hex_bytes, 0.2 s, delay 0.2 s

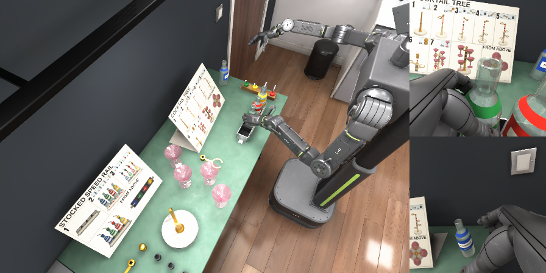R 281 934 1232, -49 64 -59, -77 0 63, 81, tips 13 -11 103, 18 88 105, 3 90 105, -10 90 102, -23 85 87. L 230 1095 849, 3 68 73, 100 0 -5, 54, tips 13 -1 106, 17 -68 105, 3 -68 105, -11 -65 102, -23 -66 92. Base. Camera 1205, -2 84 54, 100 3 0

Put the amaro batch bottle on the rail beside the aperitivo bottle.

8008008008008008000008008008008008008008008008008008008008008008008027FE7BC8008008003857FE83D7F38017A98008007AF8007FC7AA8007FF7B77FA800800800
